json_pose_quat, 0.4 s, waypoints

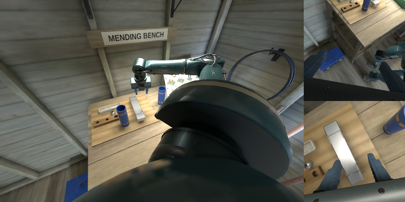R 417 -478 190, 22 -25 -94, -75 -66 0, 55. L 377 246 345, 16 -67 -73, -98 -20 -2, 110. Base. Head -57 41. Camera 75 -71 577, 41 -63 -66, -84 -54 0
{"right": {"position": [0.417, -0.478, 0.190], "rotation": [0.071, 0.899, -0.405, 0.154], "gripper": 0.055}, "left": {"position": [0.377, 0.246, 0.345], "rotation": [0.224, 0.718, -0.590, 0.293], "gripper": 0.110}, "base": [0.000, 0.000, 0.000], "head": [-0.997, 0.720]}

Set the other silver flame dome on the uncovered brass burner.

{"right": {"position": [0.524, -0.384, 0.158], "rotation": [0.051, 0.938, -0.304, 0.156]}}
